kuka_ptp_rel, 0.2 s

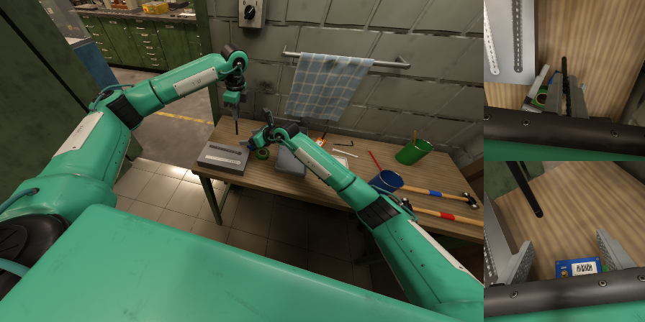R joints 53 12 -62 86 -122 49 -8, 659 146 848, 33 74 -59, 91 -41 1, 81. L joints 81 35 -72 89 -98 102 137, 653 199 957, 1 0 -100, 100 -7 1, 6. Torso joints 574. Base. Camera 129 23 1359, 60 17 -78, 28 -96 0

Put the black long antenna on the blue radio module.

R: PTP_REL {A1 -0.82, A2 2.12, A3 0.53, A4 1.48, A5 0.78, A6 -0.40, A7 -0.43}
L: PTP_REL {A1 -0.26, A2 -2.27, A3 -0.33, A4 0.25, A5 -0.36, A6 -0.15, A7 2.44}
L: GRIP(0.0)
